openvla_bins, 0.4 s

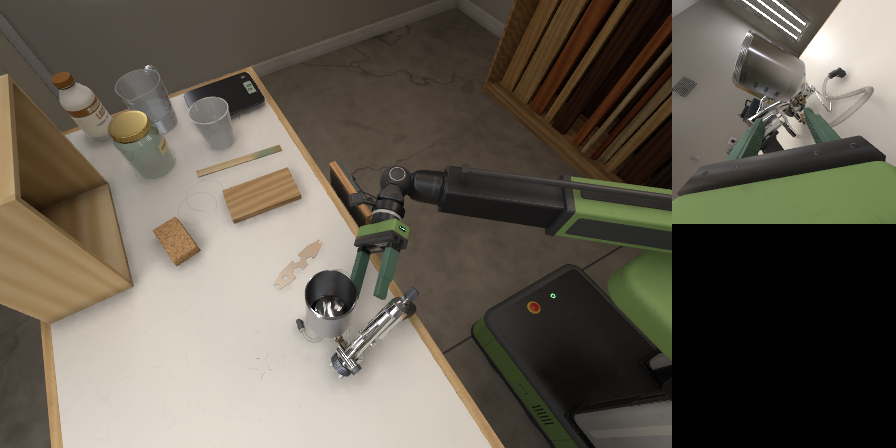R 60 132 706, -29 88 -39, -59 16 79, 68. Camera 1656, -4 -52 -85

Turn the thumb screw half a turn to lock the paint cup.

130 127 138 146 77 133 157
